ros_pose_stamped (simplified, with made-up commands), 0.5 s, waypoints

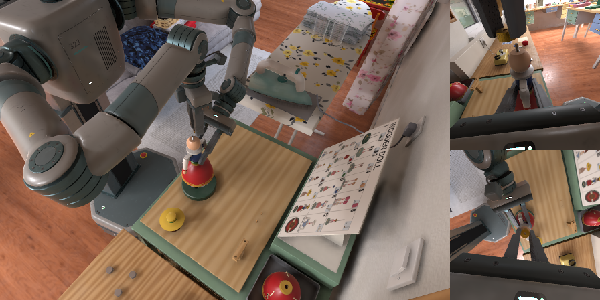R 525 -85 1093, 0 0 -100, 78 -63 0, 23. L 515 -99 954, -15 -86 -49, -99 17 0, 38. Base. Camera 802 -530 1664, -24 56 -80, 92 40 1
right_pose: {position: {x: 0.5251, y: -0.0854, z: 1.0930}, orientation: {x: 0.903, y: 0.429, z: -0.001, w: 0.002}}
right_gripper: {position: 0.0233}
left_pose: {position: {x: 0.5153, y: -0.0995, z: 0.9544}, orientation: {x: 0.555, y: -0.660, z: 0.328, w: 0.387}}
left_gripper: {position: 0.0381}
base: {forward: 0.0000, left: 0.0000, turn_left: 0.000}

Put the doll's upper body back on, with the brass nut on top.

right_pose: {position: {x: 0.5144, y: -0.0992, z: 1.0798}, orientation: {x: 0.903, y: 0.429, z: -0.001, w: 0.002}}
right_gripper: {position: 0.0140}
left_pose: {position: {x: 0.5151, y: -0.0989, z: 0.9496}, orientation: {x: 0.557, y: -0.662, z: 0.323, w: 0.384}}
left_gripper: {position: 0.0289}
base: {forward: 0.0000, left: 0.0001, turn_left: 0.000}
